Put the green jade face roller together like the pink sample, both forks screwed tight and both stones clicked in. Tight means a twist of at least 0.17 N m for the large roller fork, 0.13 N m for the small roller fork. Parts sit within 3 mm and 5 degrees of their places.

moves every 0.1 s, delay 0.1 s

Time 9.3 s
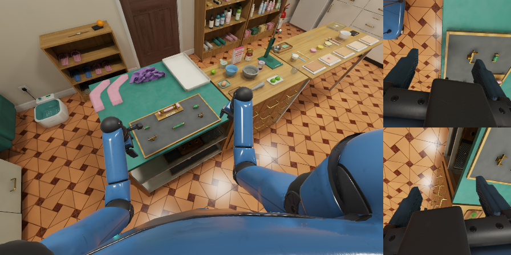C557 R554677377498599515419489557094e553647294 L425687341503600508459494591094e440650261

hold
B501498501
B504493504
B509487507
B513480510
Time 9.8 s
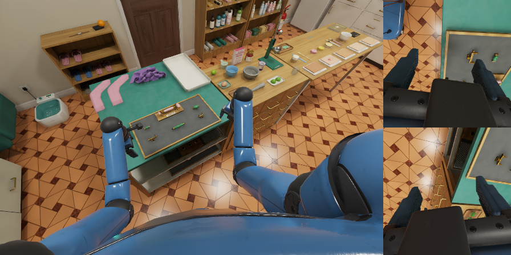C556 R554677378498599515419490557094e554647294 L425686341504600509459494591094e441650262

B517473513
B521467517
B525463520
L501500501 B528459522
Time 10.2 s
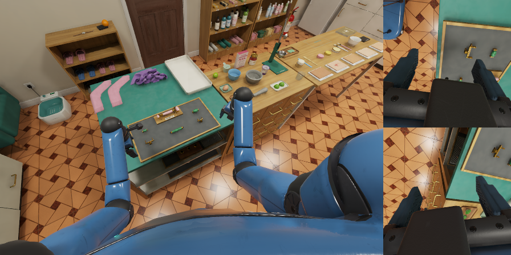C556 R554677378498599515419489557094e552647292 L425686341504600509459494591094e439650260

B531455524
B532452525
B534449527
B535448528
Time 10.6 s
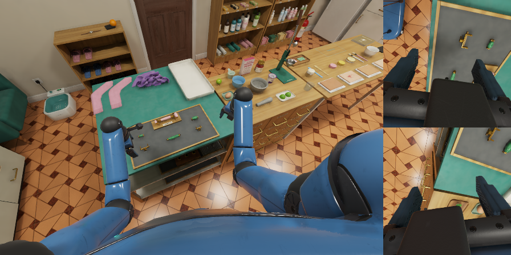C556 R554677378498599515419490557094e554647294 L425687341504600509459494591094e441650261

B536448528
B536447527
B535448527
B533451526
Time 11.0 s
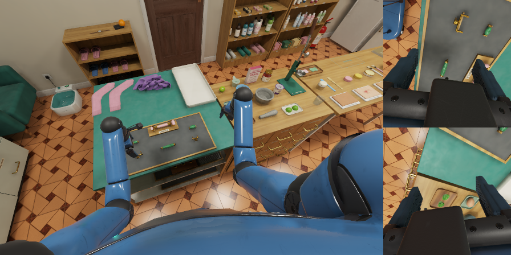C557 R554677377498599515419489557094e551647291 L425686341503600508459494591094e438650259

B531454525
B529456523
B526460521
B523466518
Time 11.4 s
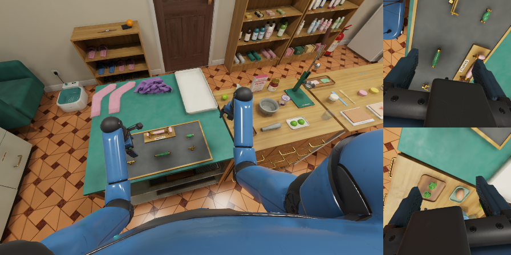C557 R554677377498599515419489557094e551646291 L425687341503600508459494591094e438650259

B519472515
B515477512
B510483509
B506490505
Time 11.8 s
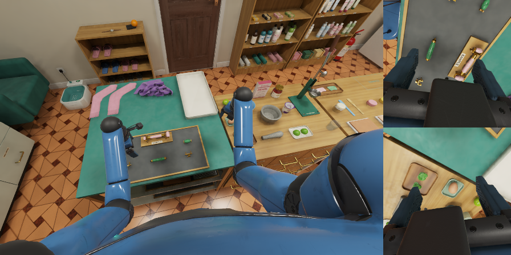C557 R554678377497599515419490557094e552646292 L424687341503600508459494591094e439650260

hold
hold
hold
hold
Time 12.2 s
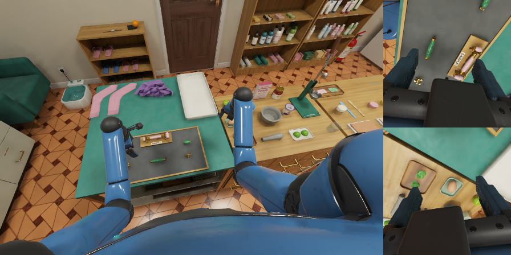C556 R554677378498599515419489557094e553646294 L425686341503600508459494591094e440650261

hold
hold
R501500500
hold
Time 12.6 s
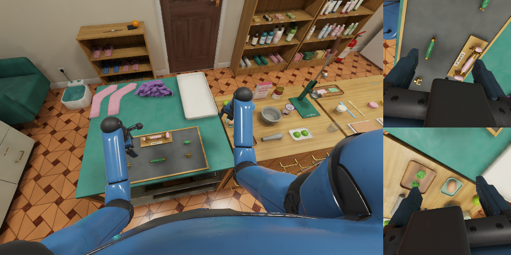C557 R554677377498599515419489557094e553646293 L425687341503600508459494591094e440650261

hold
hold
R489501501500502502500 L497500499501505501500
R477503502500504503500 L495501498503512502500
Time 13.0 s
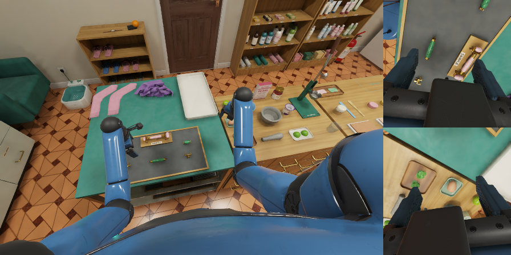C556 R553677378497599515419489557094e553647294 L425687341503600509460493592094e440650261

R464504503499507505500 L492501496504518502500
R453504501499509507500 L489501495505523503500
R443505499498510508500 L486501494506528505500
R436506495497511509500 L485501492506531507500
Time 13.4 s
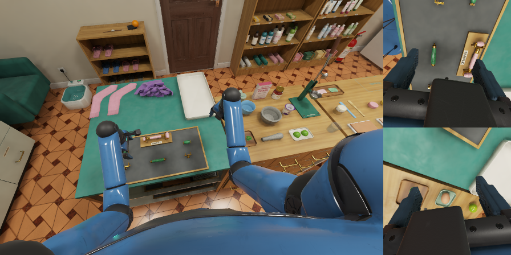C557 R539679378492599514426484565094e549646294 L421687339503599514485487598094e440651257

R435505491495512510500 L485500492506531508500
R436506488494512509500 L486500492506531508500
R437505485494512509500 L487499492506532509500
R437505480493512509500 L487498492506532511500
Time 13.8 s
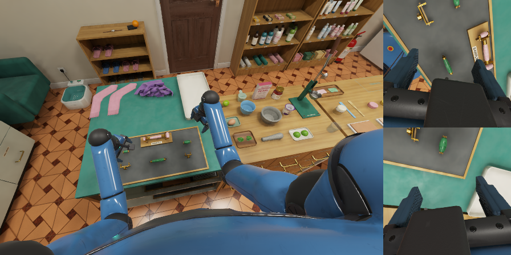C557 R507682374480597509443481580094e542645294 L414687336500597523539478589094e440653251

R439505476491512508500 L487498491505531512500
R440504473491512507500 L486497490505531512500
R441504470490512506500 L487496490505530513500
R444504468489512506500 L488497490504529514500
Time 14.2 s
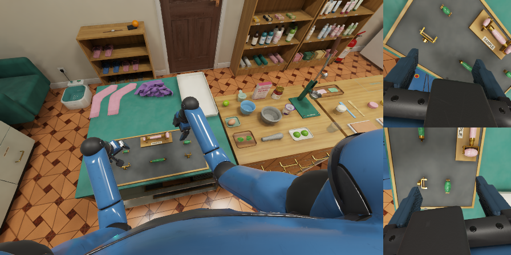C557 R480685363470595501461487591094e534645293 L408686332496595532580483558094e442654244

R454503470490510505500 L490497492503525513500
R466502475492507503500 L492497494502520510500
R477501482495505502500 L495497495501514507500
R486500489496504502500 L497498497501508505500
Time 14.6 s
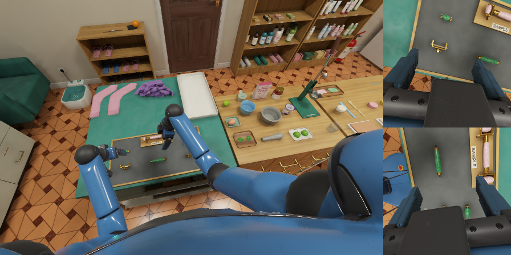C556 R461686351465593493475498597094e528644291 L404685329493592538596497526094e444654239

R494500494 L499499499500503503500
hold
R500500500 L500500500500500500500
hold
R500500500
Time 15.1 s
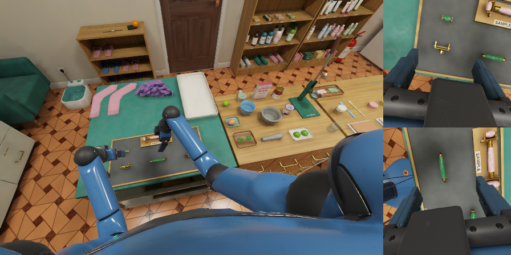C557 R458686348463593491478500597094e527644290 L403685328491592539598500521094e444654237

R500504500e500504500 L500504500e500504500
R501511500e500511500 L500511500e500511500
R501518500e500518500 L500518500e500518500
R500524500e500521500 L500523500e500521499
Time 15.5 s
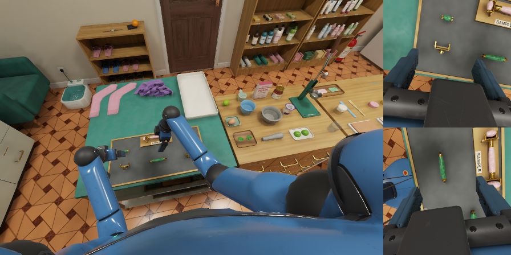C556 R458686349463593491477500597094e527645290 L403685328491592539598500521094e444655237

R500526500e500521499 L500526500e501521499
R500522500e500520500 L500522500e500520499
R500519500e500520500 L500519500e500520500
R500518500e500520500 L500518500e500520500
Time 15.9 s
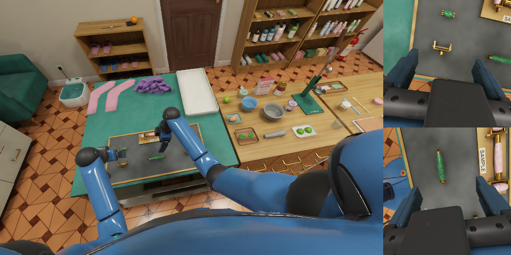C557 R458688348463593491477500597094e527644290 L403687328491592539598500521094e445655237

R500519500e500520500 L500519500e500520500
R500519500e500520500 L500519500e500520500
R500518500e500520500 L500518500e500520500
R500515500e499520500 L500515500e499520501
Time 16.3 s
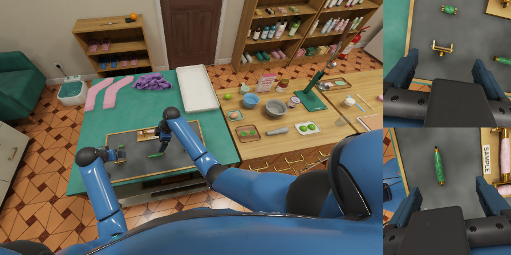C557 R458688349463593491477500597094e527644290 L403686328491592539598500521094e444655237

R500508500e499514501 L500508500e499514501
hold
hold
hold
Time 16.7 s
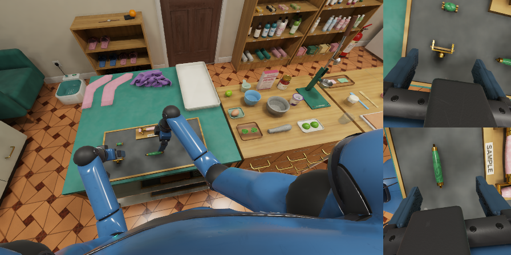C557 R458686349463593492477500597094e527644290 L403684328491592539598500521094e444654237

hold
R500501499500500500460 L500501499500500500468
R497504495500500500460 L499504499
R494507491500501500460 L497509498500501500500
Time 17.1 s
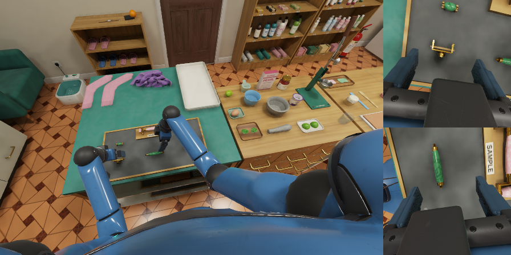C556 R458686349463593491477500597094e527644290 L403685328491592539598500521094e444654237

R491513488500502499500 L495515499
R489517486500502499460 L495518500499501500500
R489518488500501500462 L496518502
R490518492 L497516503
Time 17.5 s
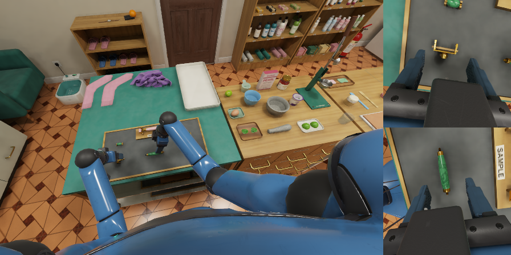C557 R455691344464593492479500598061e526645287 L402690328492592539598500520073e444655237

R494515495 L499512503
R497509497 L500507503
R499504499
L500500500
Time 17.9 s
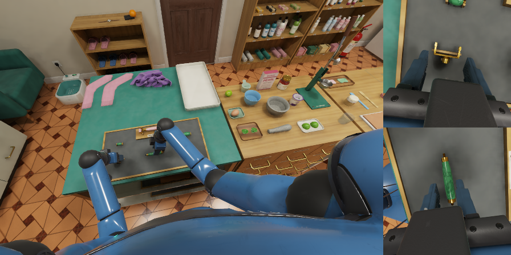C557 R452698341464593492480500598031e526646286 L401696329492592538598500520062e444654237

hold
hold
R498503500501501500500 L500503502
R497507500 L499507504
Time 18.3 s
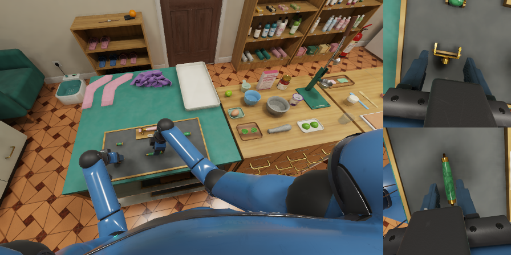C557 R451698341464593493480500598031e526646286 L401697329492592538598500520062e444654237

R496509500 L499510505501500499500
R495510501 L499510505
R495510500 L499510504
R496509499 L500510504
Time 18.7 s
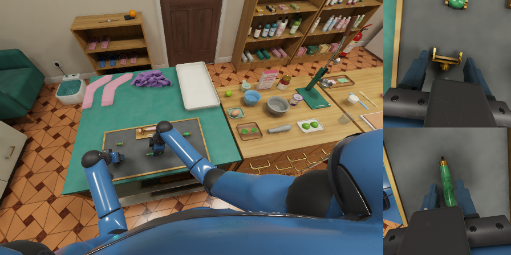C557 R449703341464593493481500598031e525645286 L400701331493592539598499520062e443654239

R497507500 L500508503
R498505500 L500505502
R499503499 L500502502
L500501501
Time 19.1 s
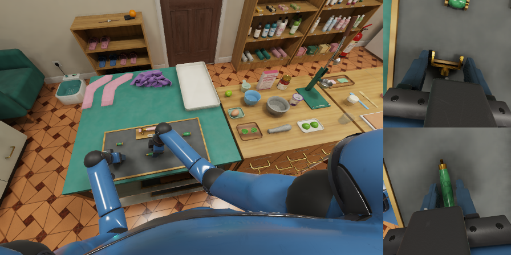C557 R448706341464593493481500598031e524645287 L400704333493592539598499520062e443654240

R500501500
R500500500
hold
R500500500500500501469 L500500500500500500478
R500500500
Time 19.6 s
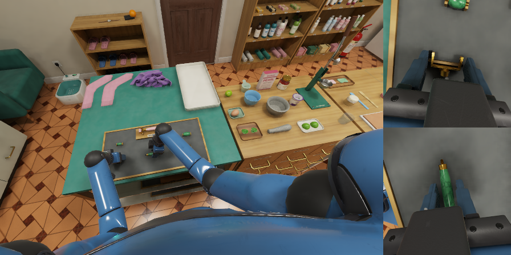C557 R448706341464593493481499598031e524645286 L400704333493592539598499520062e443654240

hold
hold
hold
hold
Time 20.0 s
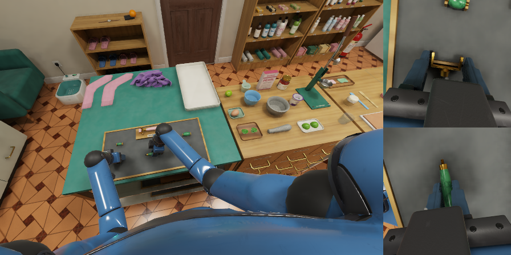C557 R448706341463593493481499598018e524645286 L400704333493592539598499520052e443654240

hold
hold
R500491498497505500500 L501494501
R501483495492511501500 L502488502500501501500
R502483491486520502500 L505482506501502502500
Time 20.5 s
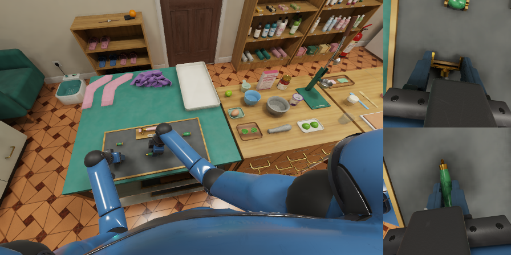C557 R448706341463593493482500598017e524645286 L400704333493592539598499520051e443654240

R503485486479528503500 L509478509502502502500
R504486483473535503500 L514476512502502503500
R504486481468539503500 L518476514502503504500
R503483480464539503500 L521477514503503504500
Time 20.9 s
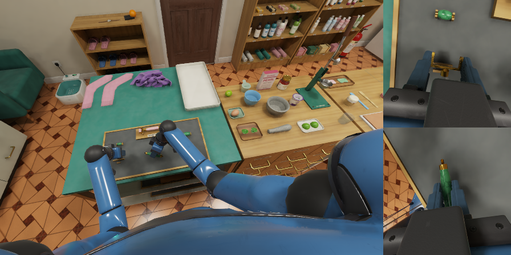C557 R449698335454587483524531592017e528647284 L404694337491591541599502517051e443654241

R502480480462537502500 L522478513504503504500
R502479482462534501500 L523478513504503504500
R503481483463531500500 L524479512504503503500
R504487485464527498500 L525480511505503503500
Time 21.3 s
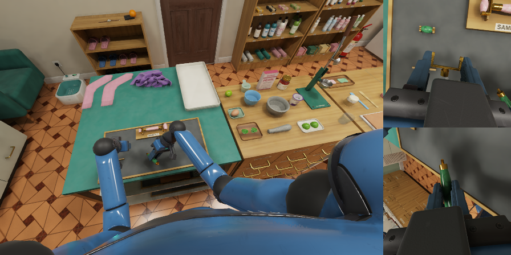C557 R450689327438572468562570536017e534649280 L414684343487588546599508513051e444654242

R505491487465524498500 L526480510505504503500
R506492488463524496500 L527480509505504503500
R506492488461524494500 L527480508505503502500
R506490490457525492500 L528481506506503502500
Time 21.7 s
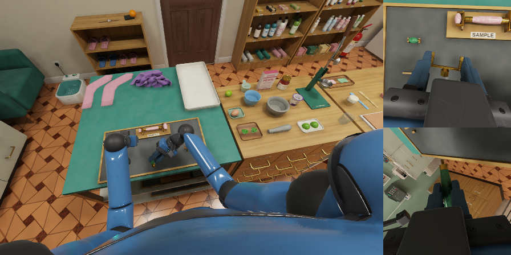C557 R453685320426554460566568470017e539651276 L425675348485583553599513508051e445654242

R506490490454525491500 L529481505506503502500
R506490492452523490500 L529482503506503502500
R506489494450521490500 L529482501506504501500
R506488497450519491500 L530482499506504501500
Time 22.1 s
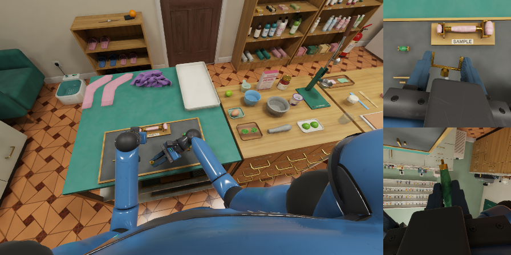C557 R455680316417537458550517415017e543653271 L438667350485578561599515505051e447654241

R505487500450517492500 L529482497506504501500
R504484502450515493500 L529483494507504500500
R503482505451513494500 L528485491507503500500
R501481508458509496500 L522489488505503500500
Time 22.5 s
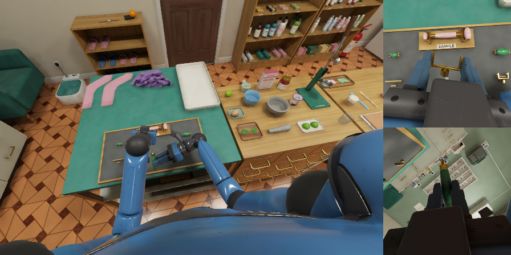C557 R458674316409516461524444421017e546654268 L451659349488571569599516501051e447654238

R498482510468506497500 L515494487504502500500
R495486510480504498500 L508498489
R493490509490502500500 L502500492501501499500
R495495505
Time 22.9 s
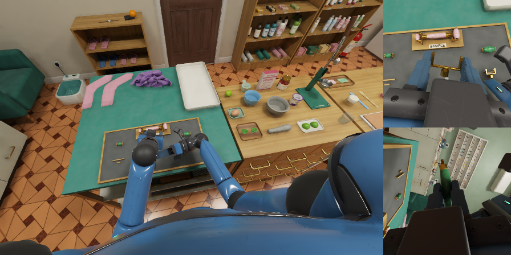C556 R457667320406503466514413454017e546654269 L458656344489567574599517500051e446655232

R499499502499500500500
L501500500
hold
hold
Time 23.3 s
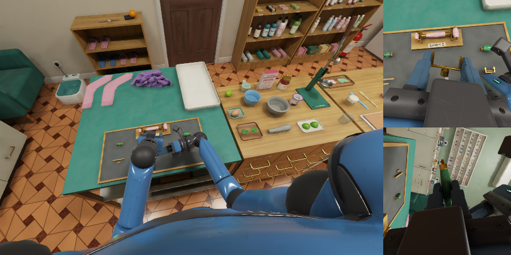C557 R456666322406501467514410459017e545653270 L458656343490566574599516499051e446655230

hold
L498500498
L498501497
L499501497
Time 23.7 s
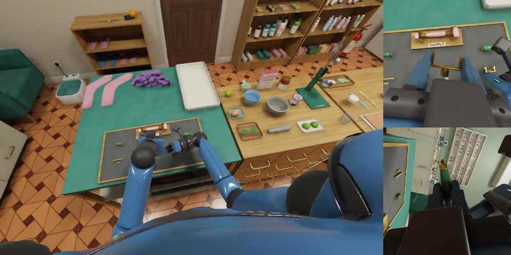C557 R456666322406501467514410459017e545653270 L458657342490566574599516499051e446655230

R500499499 L500500497501500501500
L500501496
L500501496
L499501497
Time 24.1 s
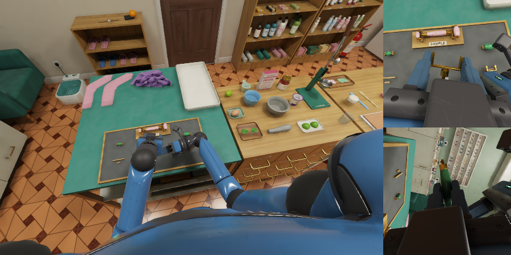C557 R456666322406501467514410459017e545653270 L458657341490566575599517499051e445654228

L500501497
L500501498
L500501498
hold
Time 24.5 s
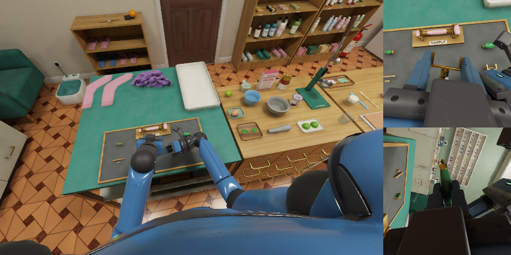C557 R456666322406501467514410459017e545653270 L458658340490566575599517499051e445654227

hold
L500500499500501500513
hold
hold
hold
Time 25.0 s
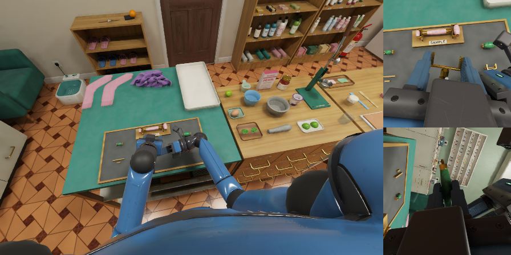C557 R456666321406501467513410459017e545653270 L458658340490566575599516499051e445654226

R500501500501500500500 L500500500500500500500
R501504502506499500500 L500500500499497500500
R502507503512497500500 L500500500497495500500
R503511506519496500500 L501500501496493499500
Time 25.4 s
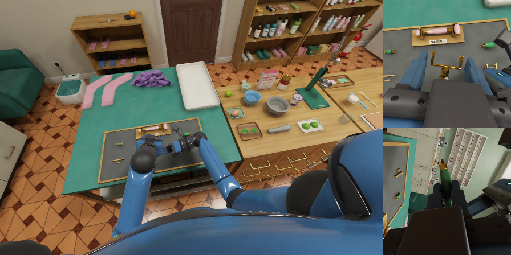C556 R456666322406502466514412455017e545653271 L457658339489566574599516500064e445654227

R503514510526495500500 L501500501496490498500
R503516513531494499500 L500500500495488496500
R504515517534493499500 L500501500493488494500
R504513519535493500500 L500501500493489492500
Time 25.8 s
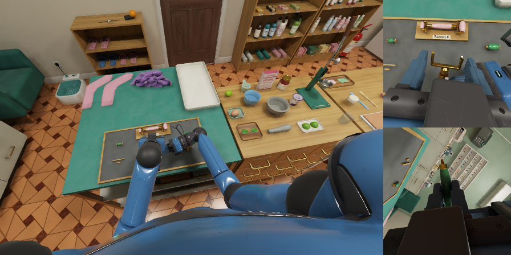C557 R457672326409516462518434427017e543652276 L458658339481572567598513513064e447655233

R503511521536493500500 L500501500494489491500
R502507522536493499500 L500501500494491489500
R501504523536493499500 L501501500494493487500
R500500524536493500500 L500500499495494487500
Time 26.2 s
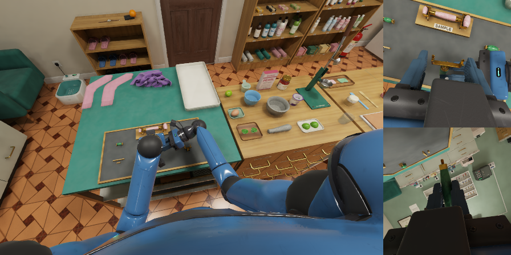C557 R458677334412534466527475407017e541650281 L458659340481579558596504527064e449654241

R500497523534493500500 L500501499495496487500
R500495519529494500500 L501501500496498488500
R499494515523496500500 L501501500497499490500
R499495510516497500500 L501500499498500493500
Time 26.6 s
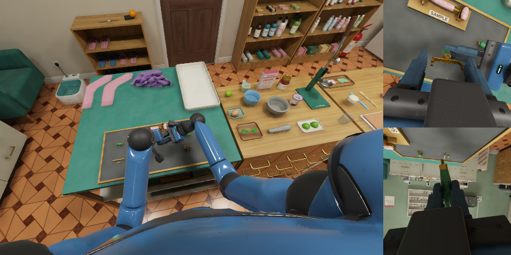C557 R459677345416550480538529412017e540650283 L458659340495587550592485535064e449654245

R500497505510498500500 L500500499499500496500
R500498502505499500500 L500500500500500498500
hold
R500499500
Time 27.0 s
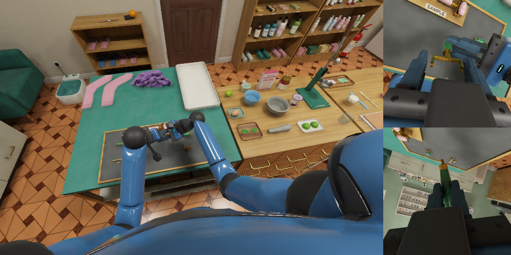C557 R458676348416553487541544420017e540650283 L458660340502588548591479535064e448654246

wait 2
L500502501
L500504502501500499500
L500504502
L500502501500500500476
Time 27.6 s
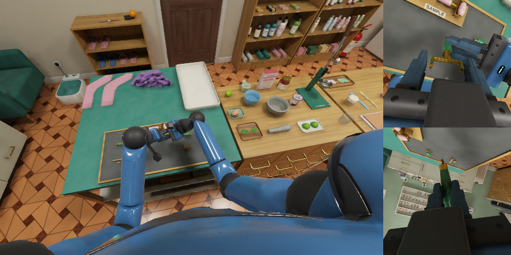C557 R458676348416553487541544420017e540650283 L458661340502587549591478535064e448654245

hold
hold
hold
hold
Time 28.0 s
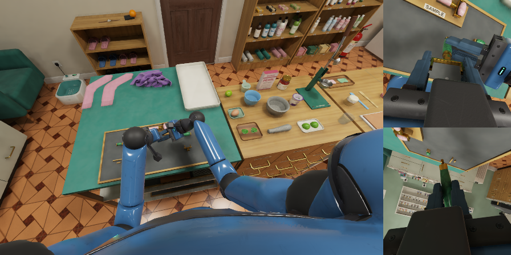C557 R458676348416553487541544420017e540650283 L458661340502587549591478535052e448654245

hold
L500500500500503502500
L500500500501519511500
L501500500501537520500
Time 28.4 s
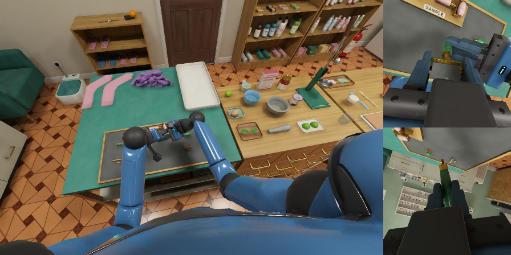C557 R458676348416553487541544420017e540650283 L458661341502587549592479534051e448654246

L500500500501544524500
L500500500502545525500
L500500500502545525500
L500500499502545526500
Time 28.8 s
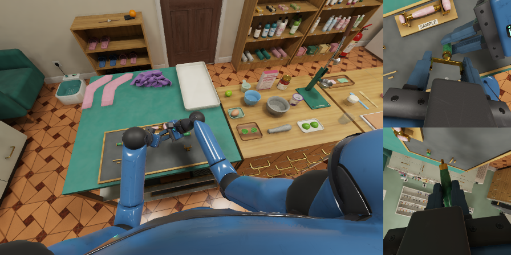C557 R458676348417553487541544420017e540650283 L458661341503587549592517465051e448654245

L501500500502545525500
L501500500501545525500
L500500500501545526500
L500500500502545525500
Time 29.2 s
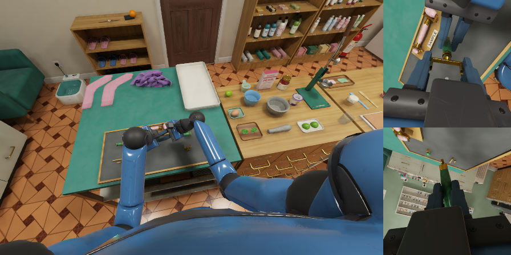C557 R458676348416553487541543420017e540650283 L458661341502587549537544418051e448654245

L500500500502545525500
L500500500501545525500
L500500500501545526500
L500500500502545525500
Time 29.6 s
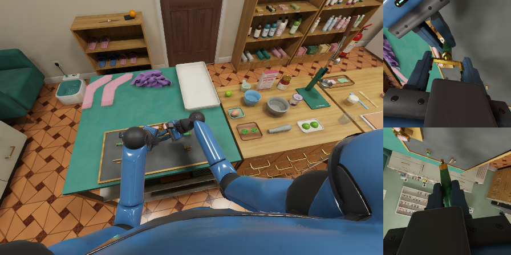C557 R458676348416553487541543420017e540650283 L458661341503587549469547417051e448654245

L500500500502545525500
L500500500502543524500
L500500500501533519500
L500500500501522513510
